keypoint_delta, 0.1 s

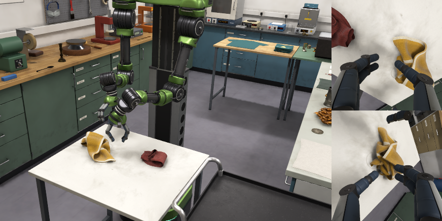R -298 790 1595, -20 74 -64, -64 -59 -49, 35, tips 0 -27 145, 12 25 146, -12 25 146. L -211 814 1444, 1 100 0, -99 1 -17, 34, tips 0 26 146, 12 -25 147, -12 -25 147. Base. Camera 1045, 2 41 91, 100 -4 0

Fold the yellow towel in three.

R486518476499503503533487478t500500500i500500500m500500500 L481528474499500495498500502t500500500i500500500m500500500 B500500500
